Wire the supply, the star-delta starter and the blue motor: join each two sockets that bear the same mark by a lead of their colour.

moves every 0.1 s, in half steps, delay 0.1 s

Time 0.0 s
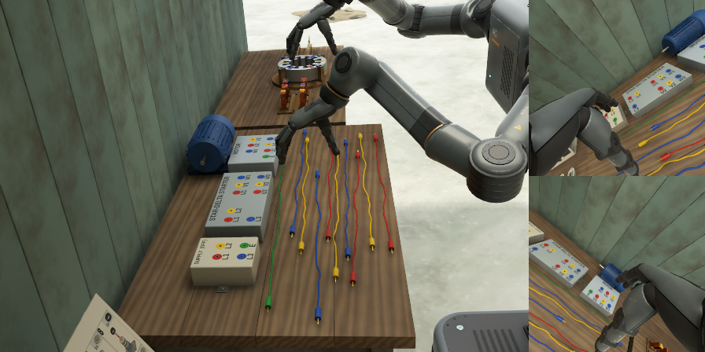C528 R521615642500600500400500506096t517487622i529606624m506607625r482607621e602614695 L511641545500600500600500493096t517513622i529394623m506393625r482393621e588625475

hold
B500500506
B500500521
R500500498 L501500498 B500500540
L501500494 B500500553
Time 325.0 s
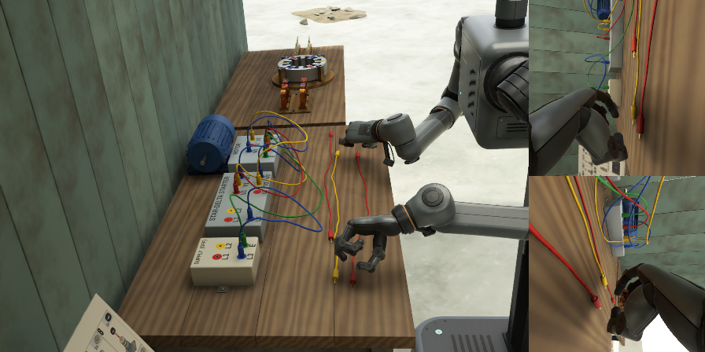C528 R552692651507564576406479527010t517528608i526565609m506543575r487541566e632670673 L526690502444564448578521441015t517475608i526432609m506456575r487460567e654659482

hold
hold
hold
R500504498e504504493 L500504500
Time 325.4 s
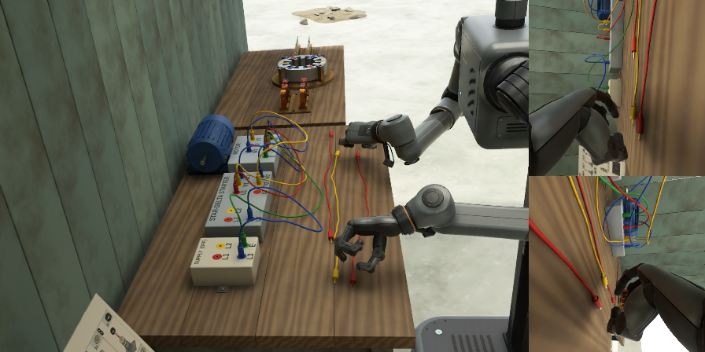C528 R551692651507564576406479527010t517528608i526565609m506543575r487541566e632670673 L526690502444564448578521441015t517475608i526432609m506456575r487460567e654659482

R500510498e513508487 L500510502
R502518500e520510481 L500520502500498500500
R502526500e527512475 L500528502
R500530500e527512473 L500532500500498500500
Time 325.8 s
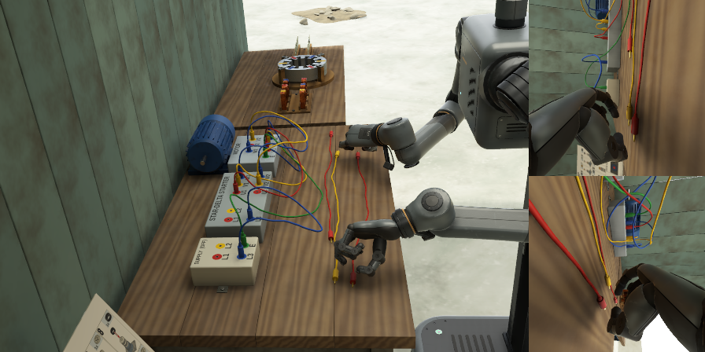C528 R551695651507564576406479527010t517528608i526565609m506543575r487541566e634672670 L526693503444564448578521442015t517475608i526432609m506456575r487460567e654660484

R500534498e518508481 L500534500
R500528498 L500530500
R500520500 L500522500
L500512500
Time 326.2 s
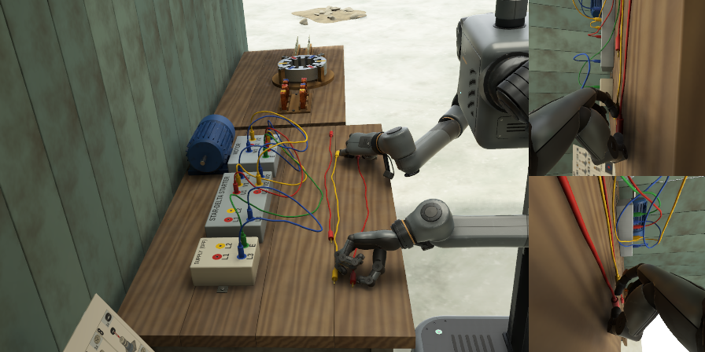C528 R551701651507564576406479527010t517528607i526565609m506543575r487541566e638674666 L526700503444564447579521442015t517475608i526432609m506456575r487460567e655663489

R500506500
L500504500
Lt502502501
Rt502499501
R500504502t502503501i500497500 Lt502497501i500504500
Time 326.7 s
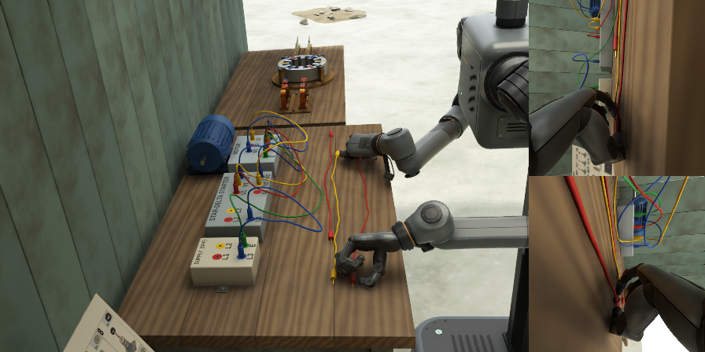C528 R551702651507564576406478527009t516528607i526565609m506543575r487541566e638674666 L526701503444564447579521442014t516475607i526432609m506456575r487460567e655664490

R500500502t501504501i499496501 L498500499t502496500i500505500
R500498502 L498498499
Ri500495500 Lt501497500i499505500
Rt500501500i499495500 Li500505500
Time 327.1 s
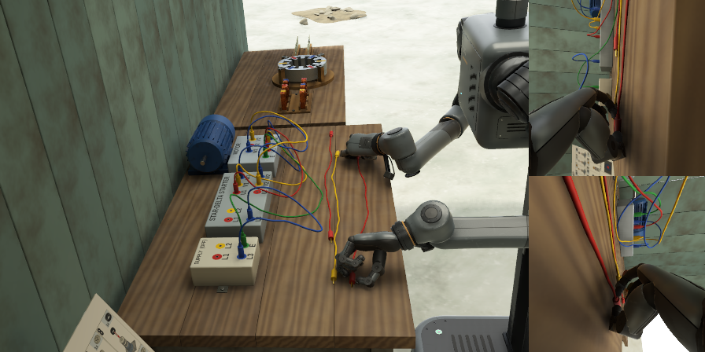C528 R551701651507564576406479527005t517532608i525562609m506543575r487541566e638674666 L526700503444564447579521442009t517472607i526436609m506456575r487460567e655663489

Rt500502500i499494500
Rt500503500i499495500 Lt500498500i499505500
R500500500t501500499i500498499 Lt500497500i499505500
Rt501504497i500496496m500500498r500500498 Lt500497500i500500501
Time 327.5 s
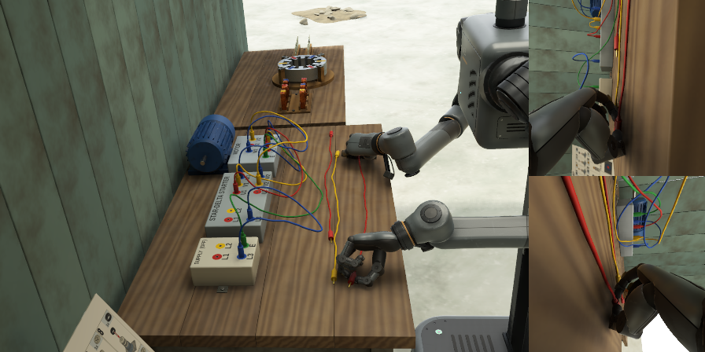C528 R551701651507564576406478527001t517533608i525557610m506543575r487541566e638673666 L526700503444564447579521442005t517470608i525441609m506456575r487460567e655663489

Rt502506496i500494495m500500497r500500497 Lt501499499i500501499m500500499
Rt501505498i500496498 Lt501496497i500504497m500500497r500500497
Rt501502500i500498499m500500497r500500497 Lt501494496i499507495
Rm500500497r500500497 Lt501496498i500505497m500500497r500500497
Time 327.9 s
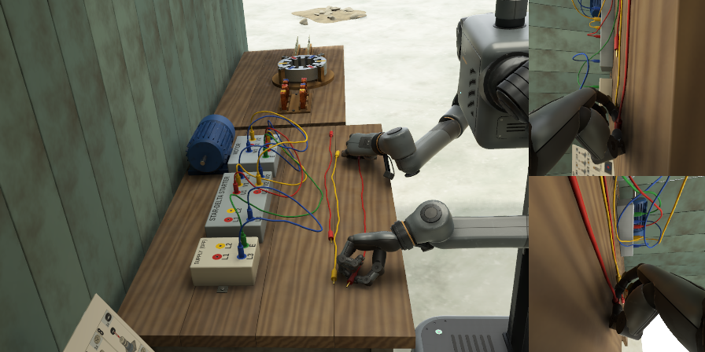C528 R551701651507564576406479527000t517533607i525557609m506543572r487541564e638674666 L526700503444564447579521442003t517469607i525443608m506456574r487460566e655663489

Rm500500497 Lt501497500i500503500m500500497r500500497
Rt500504499i500496499m500500497r500500497 Lm500500497r500500497
R500496500t500507498i499493497m500500497r500501498 L500496500t501494498i500505498m500500497r500500497
R500492500t501511495i499490494r500501498 L500492500t501490495i499509495m500500497r500500497
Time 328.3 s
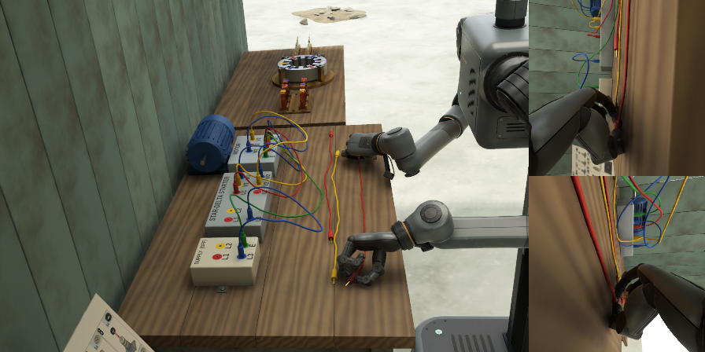C528 R551701651507564576406479527001t517533607i525557609m506544568r487541561e638673666 L526700503444564447579521442002t517468607i525444608m506456570r487460562e655663489

R500484500496500499500i499489493m500500497r500501498 L500484498504498499500t501489495m500500497
R498472500492500500500t502511495i499488493m500501498r500501498 L498472499507498496500t502488495i499510495m500500497r500499498
R495460495486500501500m500501498r500501498 L494460499511496493500m500500497r500499498
R489450490480500503500 L487450499517492492500i499511494m500500497
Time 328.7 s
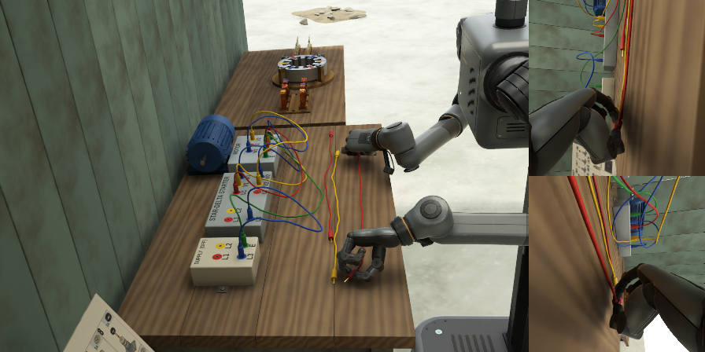C528 R551697651507567574406479527000t516534607i525557609m506544565r487542558e638673666 L525697503446567449580522444001t516467607i525444608m506456566r487460559e654662486

R481436482476500503500e489516472 L482438500522492491500r500499499
R473426473474498504500e487532433 L476428503524492488500
R466422467474498504500e471540404 L470422503526490488500
R460418462474500504500t504514494i499486491m500500499e438530412 L466420504526490488500
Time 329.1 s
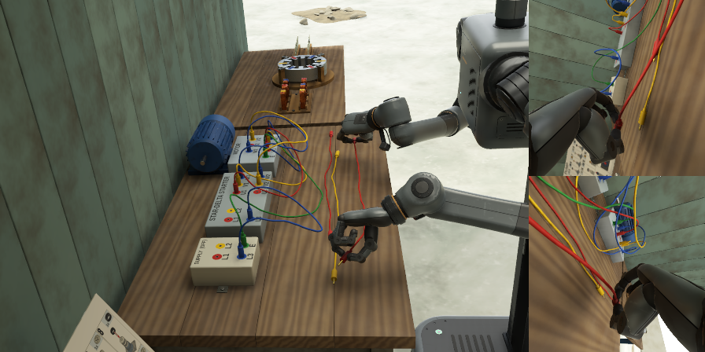C528 R546682646505581559406483531000t516534607i525557610m506545564r486543557e634680653 L521682503455579459585524453001t516467607i525445609m506456564r487458557e641659473

R452418454474500502500t503511495i499488492 L461420507526492488500t504487494i499512493m500499500r500499499
R444420445474500502500 L455422508526492488500t504489495i499510494
R436428439472500504500 L448430508524490488500
R430436430472500504500 L442438507524490488500
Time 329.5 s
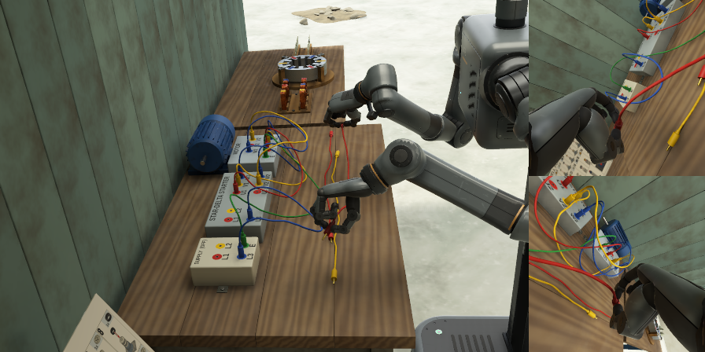C528 R537667636503590544407487533000t516534607i525557610m506545563r486543557e618682641 L514667505464589471589524462001t516467608i525445609m506455564r486457556e627660469

R424446421472500504500e397468438 L438448508526490488500
R416458415472498504500e403460455 L432458510526490488500
R412470414472498504500t504514494i499486491e414456475 L431470512526490488500
R410480412472500504500t504516492i499484489e421452494 L429480512526492490500
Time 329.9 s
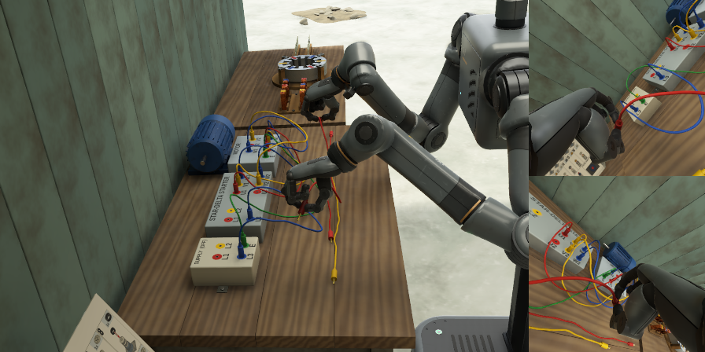C528 R520655618500597524407492535000t516534607i525557610m506545563r486543557e594675627 L501655507475596486594521474001t516467608i525445609m506455564r486457556e603659469

R412490412472500504500t505518491i499482487e428450509 L429490512524492490500
R411498410472500504500t505520489i499480485e436452509 L431496512524490490500t504486493i499513492
R409500410473500506500t505523487i498478483e439448510 L430498510526490490500t504483491i499515490
R410502412471500507500t505524486i498477482e440444516 L430502510526490490500t505481490i499517489
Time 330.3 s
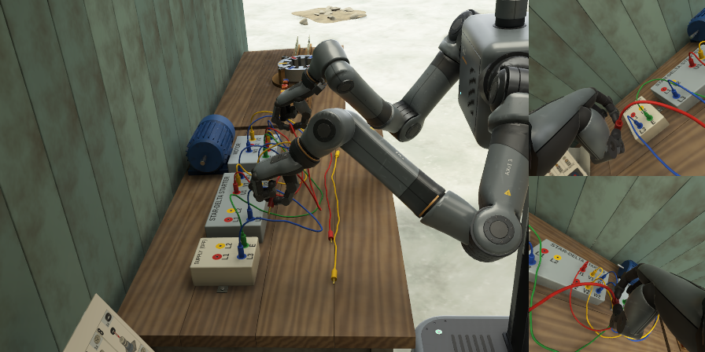C528 R500652597498600504407497536000t516534607i525557610m506545563r486543557e578664626 L485653511484599504597516484001t516467608i525445609m506455564r486457556e586658474

R415502417470500505500e444440517 L432502510524490490500t506479488i499518487
R418502423470500505500t507523486i498477481e451440511 L437500511524490490500t506477486i498520485
R425502427470500505500e461444509 L443500509524490490500t506476485i498521484
R432504436470500505500e467448510 L448502506526490490500t507474484i498523483
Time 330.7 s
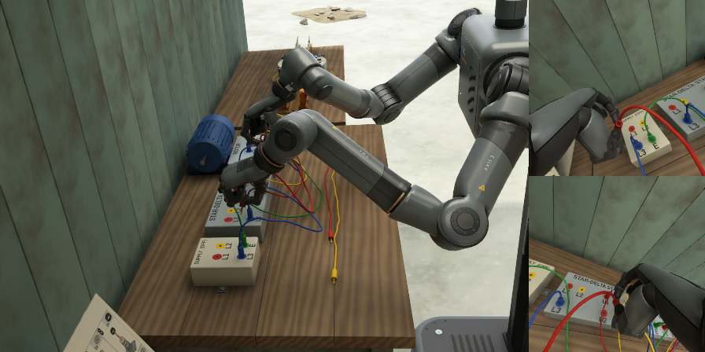C528 R481652578496599484407502537000t514535607i525557610m506545563r486543557e565650628 L471653514492597522599509494001t515467608i525445609m506455564r486457556e574655481

R440510444471500507500e474456512 L454508505524492490500
R446518453471500507500e482466510 L460514505524492490500
R454526461470500505500e490478511 L466522504524490488500t509477486i499521483
R462534468470500505500e493486514 L472532502526490488500t508481489i499518487m500500499r500499499
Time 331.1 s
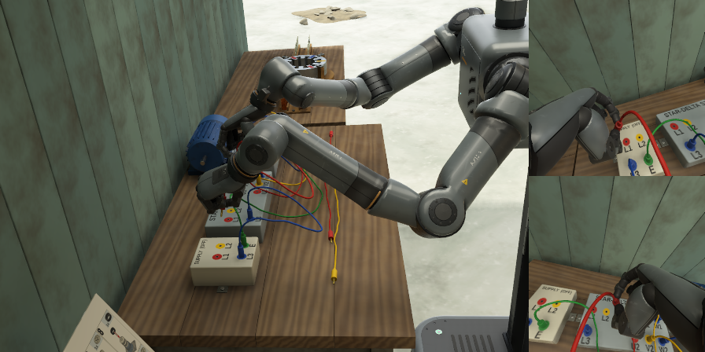C528 R467654563493593463407507535000t514535607i525557610m506545563r486543557e558639629 L460655516499592540600501501000t513466608i525445610m506455564r486457556e566652487

R468542477470500505500e498498517 L478540501524490490500t508485492i499514490m500500498
R476550483472500504500e507514511 L482548500522490491500t507487493i499512492
R484558491476500503500e514528505 L487552499521492491500m500500499
R491562498480500503500 L494556499515494494500m500500501r500501500
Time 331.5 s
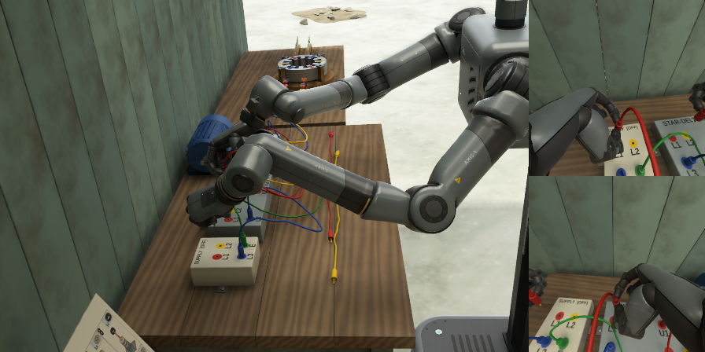C528 R460661556491583445406511533000t514535607i525557610m506545563r486543557e558638631 L455663517503582557599491507001t515467608i525445610m506455562r486456555e563652491

R496558501488502503500t509521488i499478481 L500554500509496496500
R500548500494502501500t509519490i499480484r500501499 L501546498505496497500
R500538502t508514493i499483487m500501499r500501498 L501538498
R500530502498500500500t506510495i499487490 L502530500
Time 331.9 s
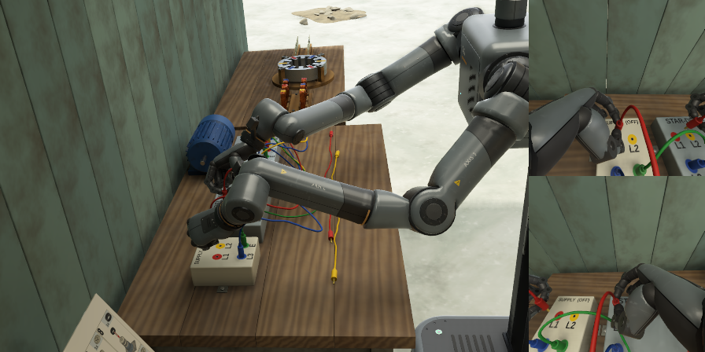C528 R458673555489577437406513532000t515535608i525557610m506545563r486543557e561644630 L454674517505577564599486510001t516467608i525445610m506455563r486457556e564655494

R500520502t502513494i499487492 L500520500
R500514502r500500501 L500512500
L500506502
hold
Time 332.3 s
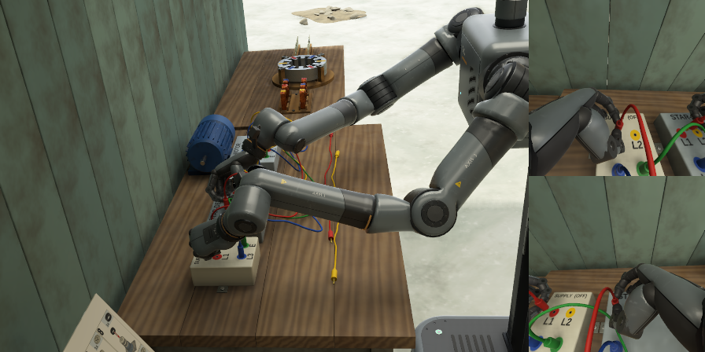C528 R458678556489576436406513532000t516534608i525556610m506546562r486543555e562645630 L454679517504577564598486510001t516467608i525445610m506455563r486457556e565656494

hold
R500500500
hold
hold
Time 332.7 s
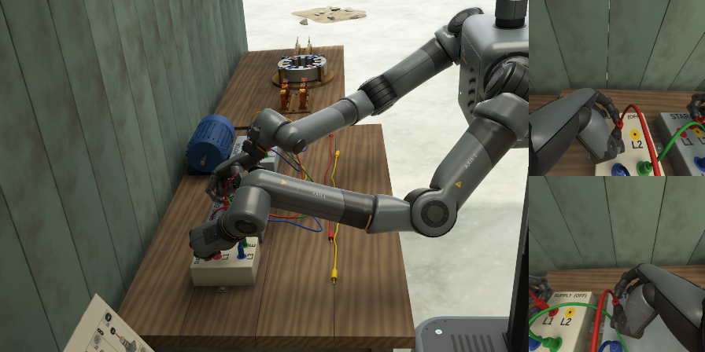C528 R458678556489576436406513532000t515534608i525557610m506546562r486544556e562645630 L454680517504577564598486510001t516467608i525445610m506455563r486457556e565656494

L500498500
hold
hold
hold
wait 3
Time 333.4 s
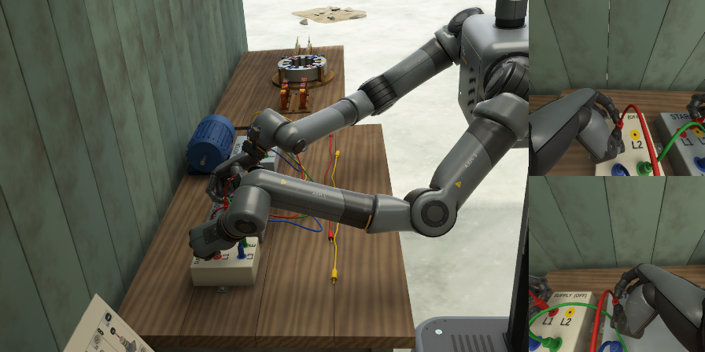C528 R458678556489576436406513532000t515534608i525557610m506546562r486544556e562645630 L454680517504577564598486510001t517467608i525445610m506455563r486457556e565656494

R500504500499500496500 L500502500505500505500
R500508498496498493500 L500506500510500508500
R500508498497498495500 L500508500512500507500
R500506498497500497500 L498508500507500504500
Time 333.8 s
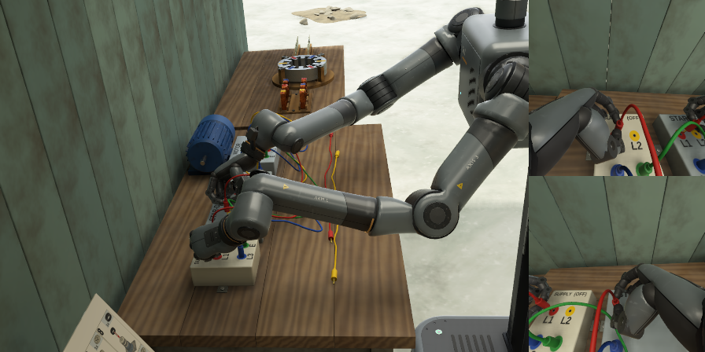C528 R458680555492576435406517531000t515534608i525557610m506546562r486544556e562645629 L454680517502574568599489510001t517467608i525445610m506455563r486457556e566657495

R500508500 L498506500505500503500
R500508502 L500506500
R502508501 L502508500
R502506500 L502508500
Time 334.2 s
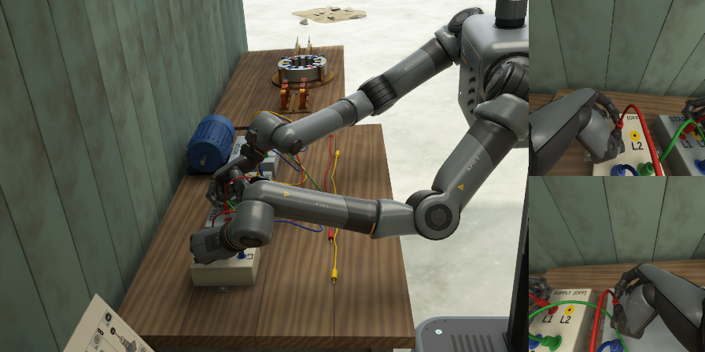C528 R458681555493575434407518531000t515534608i525557610m506546562r486544556e562645628 L453682517500571570599491509001t517467608i525445610m506455563r486457556e566658495

R500504500
hold
L500500500
hold
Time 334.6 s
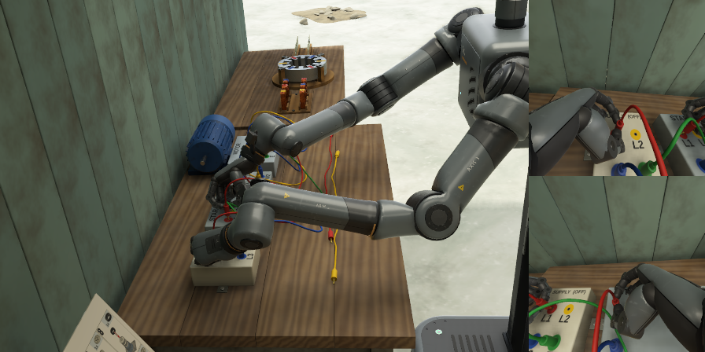C528 R458682555493575434407518531000t515534608i525557610m506546562r486544556e562645628 L454683517500571570599491509001t517467608i525445610m506455563r486457556e567658495

hold
hold
R500504500 L500502500
R502508500 L500506498
R502510500 L500508500
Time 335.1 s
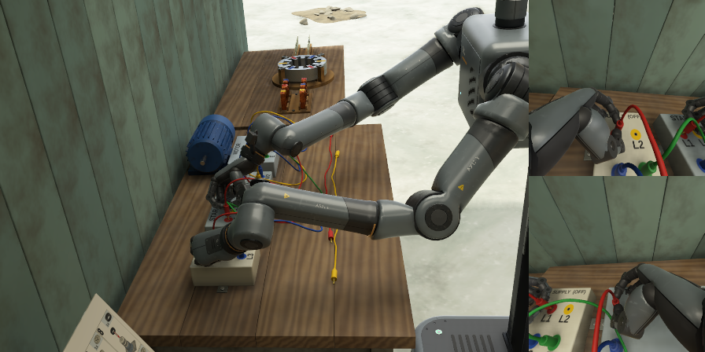C528 R458682555493575434407518531000t515534608i525557610m506546562r486544556e562645628 L453683517500571570599491509001t517467608i525445610m506455563r486457556e567658495

R500516500t504514493i499485491m500500501 L500512500
R500520500t505516492i499483489r500499500 L500514500t504484492i499514490r500500501
R500524500t505518490i499481487 L500516500t505482490i499517488
R500524500t505521488i498479485 Lt505479489i499519486
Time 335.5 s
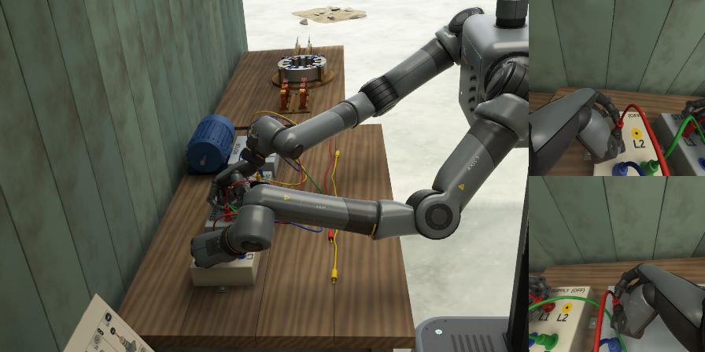C528 R458684555492575434407518531000t515534608i525557610m506546563r486543556e562646627 L453684517500571570599491509001t517467608i525445610m506455563r486457556e567658495

R500528502t505523486i498478483 Lt505477487i499520484
Rt506525485i498476481 L498506500t506475485i499522482
R500520500 Lt506474484i499523480
hold
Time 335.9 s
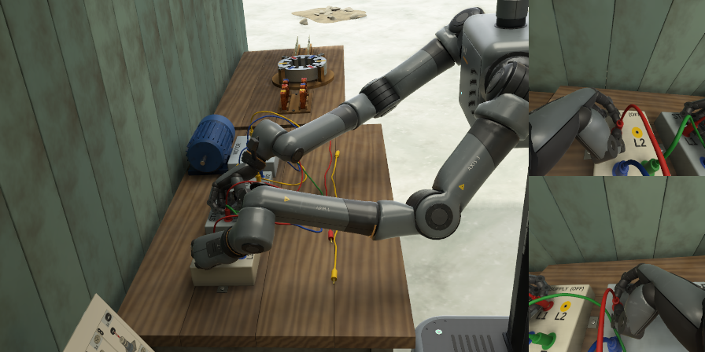C528 R458686555492575434406517531000t514535607i525556610m506546563r486543556e563646627 L453685517500571570599491509001t517467608i525445610m506455563r486457556e566658496

R500514502
hold
hold
hold
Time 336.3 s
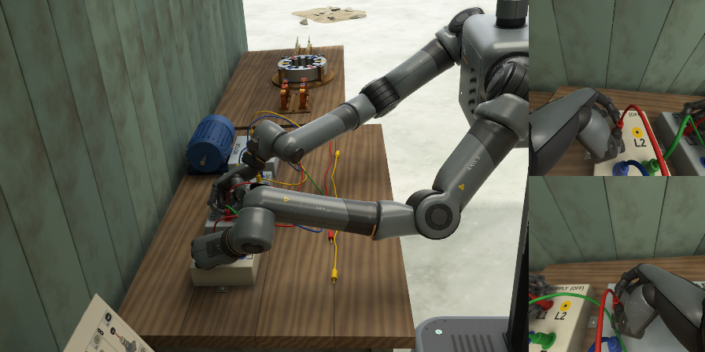C528 R458686555492575434407518531000t514535607i525557610m506546563r486543556e563646626 L453685517500571570599491509001t517467608i525445610m506455563r486457556e566658496

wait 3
R500506502 L500502500t504483491i499515489
R500500500 L500498502498500499500t501497499i500503499
R500498500 L502490501495500497500t500501500i500499500
R500496500 L502480501493500496500t500502500i500498500
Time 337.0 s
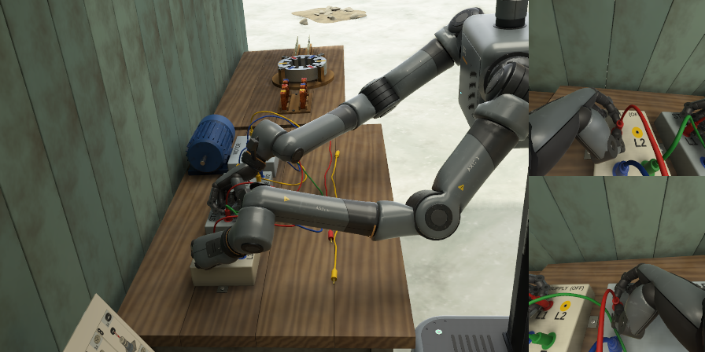C528 R458686555493575434407518531000t514535607i525556610m506546563r486543556e563646627 L453685517500572570599490509001t517467608i525445610m506455563r486457556e567659495

L503472503491500496500t500503500i500498500
L503474503490500494500t500503500i500498500
Rt508521488i498478484 L502484501t500504500i500496500
Rt507517491i498482487m500500499r500501499 L500494502498500499500t501501500i501495499m500501504r500501503
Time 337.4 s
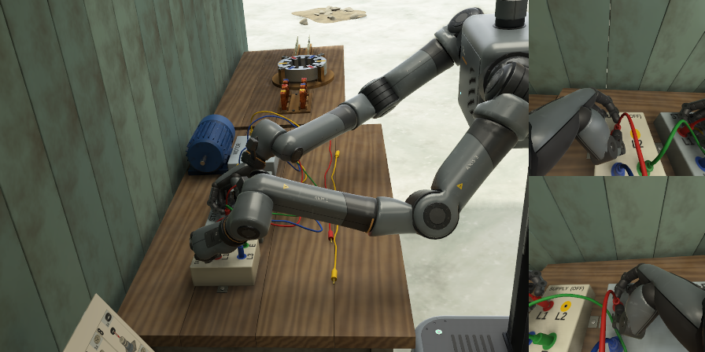C528 R458686555493575434407518531000t512536608i525556611m506546563r486543556e562646627 L454680517503576565599487510005t517470608i525442610m506455563r486457556e566657494

Rt507513494i499485491 Lt500498500i500497499m500502507r500502506
Ri499486491 Lt500497499i500499499m500501508r500503507
Lt500498499m500500507r500501506
Rm500500501r500500501 Lm500500505r500500504
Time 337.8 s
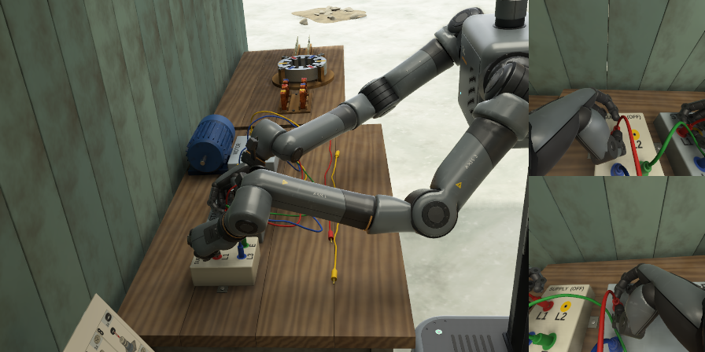C528 R458686555493575434407518531000t513535608i525556611m506546562r486544555e562646627 L454680517504577564599487510006t517470608i525438609m506457569r487459562e565657494

Lt501499500i500502500m500500504r500500503
Rt505510495i499490492m500499502r500499502 L502502500t500496500i499505500m500500502
Rt504501498i500499496m500499506r500497506
R500500500t504494501i501507498m500499509r501496508 Lt500496500i499505500
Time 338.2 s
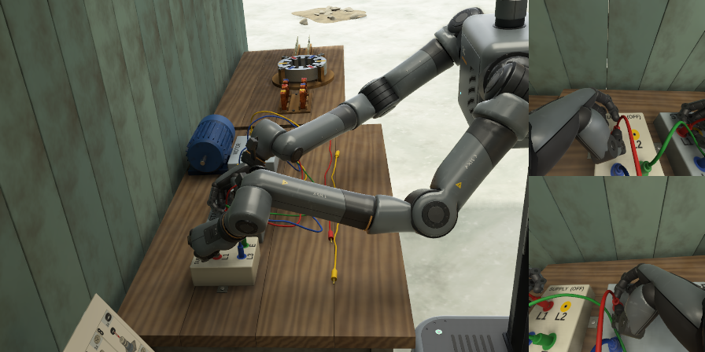C528 R458686555493575434407518531000t513535608i525556611m506545563r486543556e562646627 L454680517504577564599487510003t517468608i525440609m506456575r487460566e565657494

Rt504492501i501509498m500500508r500498507 L500500500t500497500i499505500
Rt503492501i501509500m500500506r500500506 Lt500497500i499505500
Rt502495499i501504500 Lt501498499i500503498
Rt501497499r500500502 Lt501495497i500506496m500500499r500500499
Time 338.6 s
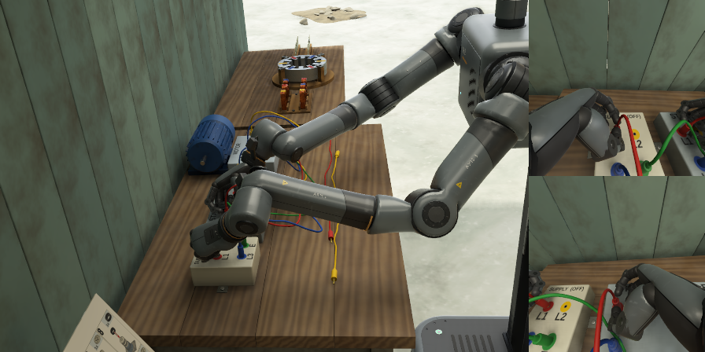C528 R458686555493575434407518531010t517528608i526564608m506544573r487540565e562646627 L454680517504577564599487510000t517465608i525446610m506456575r487460567e565657494

Lt501494497i499506496m500500498r500499498
L500512500t501493497i499507496m500500497
L500528500m500500497r500500498
Rt499500500 L502538500t501492497i499508496r500500498
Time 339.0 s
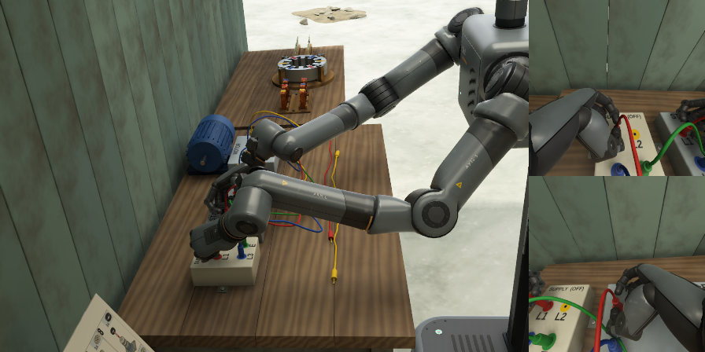C528 R458686555493575434407518531013t518526607i526565609m506544574r487540567e562646626 L454680517503577564599487510000t517465608i525446609m506456573r487459565e565657495

L500542500i499509495
Rt499501500 L500538500t501491497m500500499
R496506499 L502538500t501490497i499510494r500500499
hold
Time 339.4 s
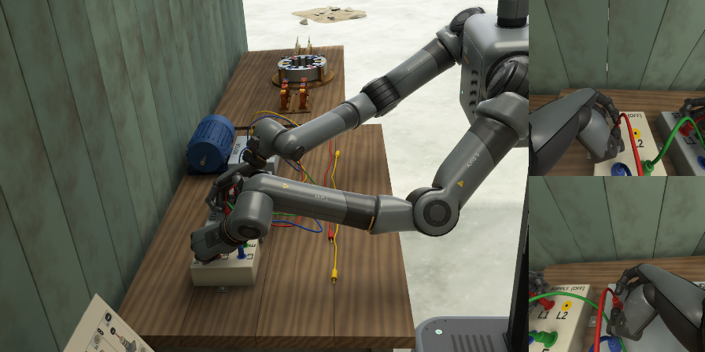C528 R459685555492575434407518531012t517527607i526565609m506544574r487540567e562646626 L454682517502577564599489510000t517465606i525446609m506456571r487459563e565657495

Rt500501500 Lt502489497i499511494m500500499
hold
Lt502488496i499512493r500500499
R493506497
R489508496 Lt502486495i499513492m500500499
R489510496
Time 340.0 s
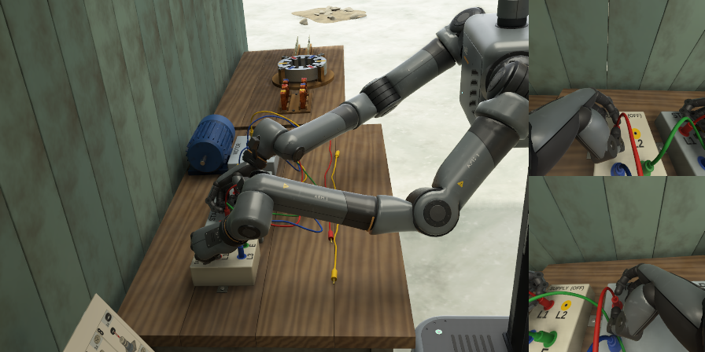C528 R459686555492575434407518531011t518528607i526565609m506544574r487540567e563646627 L454682518502577564599489510000t517466606i525446609m506456570r487459562e565657495

R491508496 Lt502485495i499514491
hold
Lt503484494i499515490m500500499r500499499
hold
L502534500
L500516500t502489496i499510493m500500502r500501501
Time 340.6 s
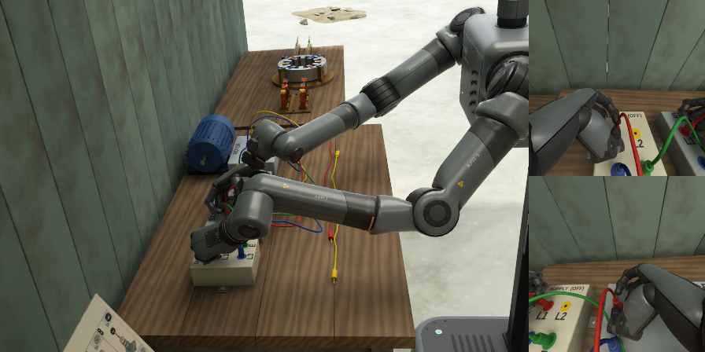C528 R458686555492575434407518531011t517528607i526565609m506544574r487540567e562645625 L454682518502577564599489510000t517465606i525446609m506456568r487459561e565657495

L500502500t501497500i500500498m500500505r500501504
L500498500t500503501i500494499m500500506r500501505
Lt501504501i501493499m500500505r500500505
Li501493501r500500503
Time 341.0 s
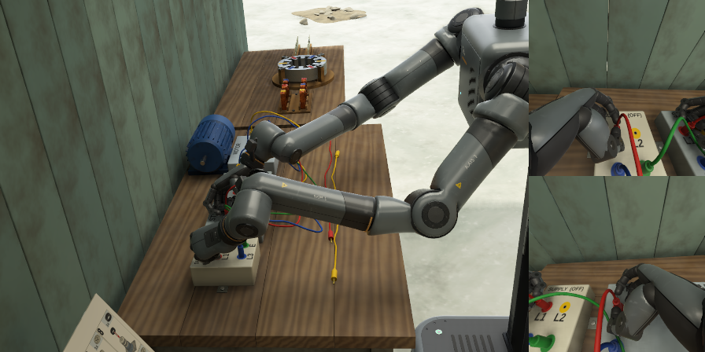C528 R457687555493575434407518531011t517528607i526565609m506544574r487540567e562646625 L454682517504577564599487510000t517465607i525444608m506456572r487460564e565657495

L502496500t500502501i500497501
hold
hold
R500498502 L500498500
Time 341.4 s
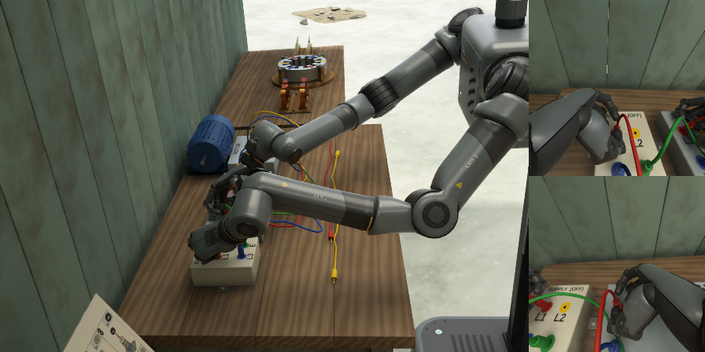C528 R457687555493575434407518531011t517528607i526565609m506544574r487540567e562645625 L454681517504577564599487510005t518469608i525438609m506456575r487460567e566657495

R502486508 L500490492t500503500i500497500
R502470518e494496528 L497476480
R503448530 L496456464
R504430542 L494442450
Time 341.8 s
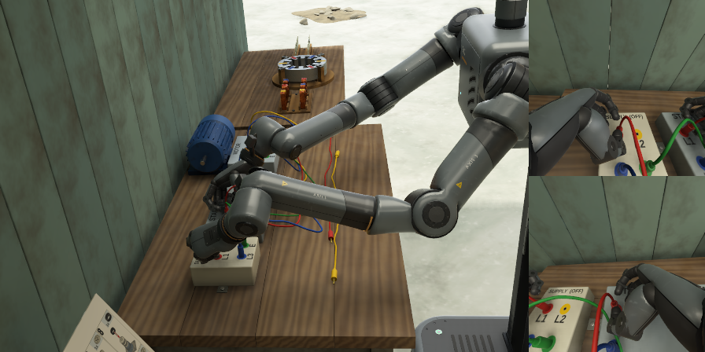C528 R458683556493575434407518531011t517528607i526565609m506544574r487540567e562645628 L454679515504577564599487510008t517471608i526436609m506456575r487460567e565656494

R506422542e492482553 L496434449
R504426536e490476545 L496438458
R503442520 L498452476
R499460506 L500470492
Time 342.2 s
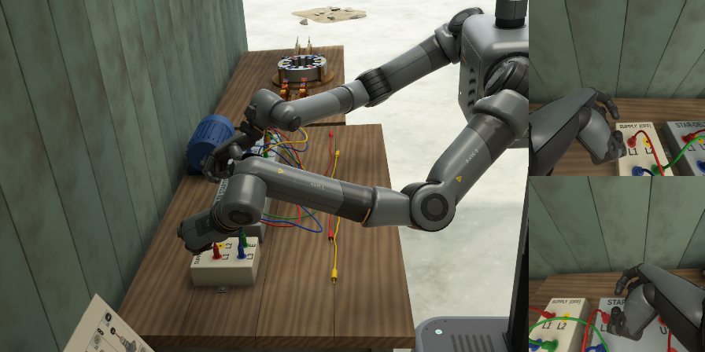C528 R459668565492575434407518532011t517528607i526565609m506544574r487540567e560642639 L453665505504577564599487510009t517472608i526435609m506456575r487460567e562649489

R500480500 L500486498
hold
L500500500
hold
hold
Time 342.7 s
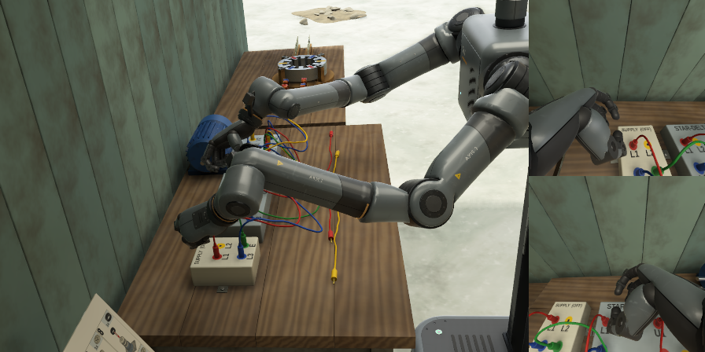C528 R459662566493575434407518531011t517528607i526565609m506544574r487540567e560640640 L453661504504577564599487510009t517472608i526435609m506456575r487460567e561647489

hold
R502500500
R504496501
R505496503
R504498501
hold
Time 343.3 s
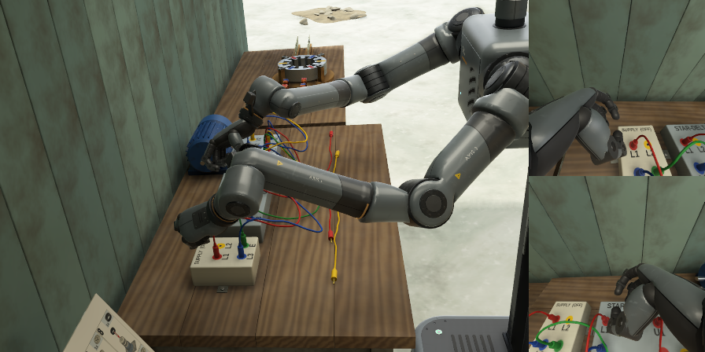C528 R459662566493575434407518531011t517528607i526565609m506544574r487540567e560641641 L453661504504577564599487510009t517472608i526435609m506456575r487460567e561647489

R500500500
hold
B503500500
B514500500
